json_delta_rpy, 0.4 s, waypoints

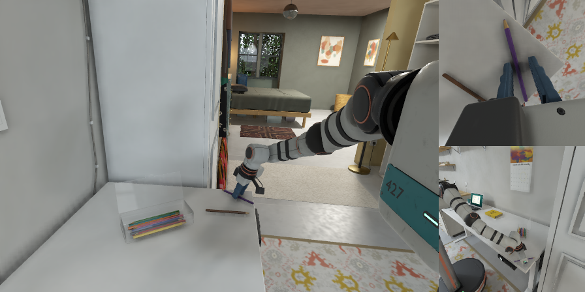R 290 -624 15, 29 -22 -93, -60 -80 0, 31. Camera 324 250 515, 4 -94 -33, -100 -6 4

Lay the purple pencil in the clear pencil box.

{"arm": {"position": {"x": -0.6, "y": 0.3, "z": -1.9}, "rotation": {"roll": 0.0, "pitch": 0.1, "yaw": 0.0}, "grip": 0.23}}
